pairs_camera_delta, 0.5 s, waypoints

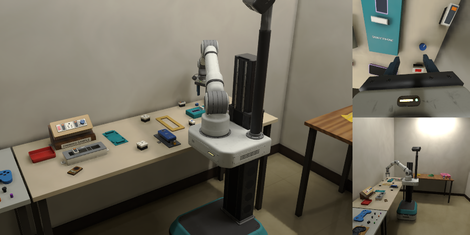R 186 -159 2414, 1 91 41, -74 -27 61, 64. Base. Camera 1697, -1 -91 -41

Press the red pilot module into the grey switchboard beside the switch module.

position x=+46 y=-7 z=+74 rotation rx=+0.5 ry=+6.4 rz=+2.7 | base forward=+0 left=+0 turn_left=+0.0
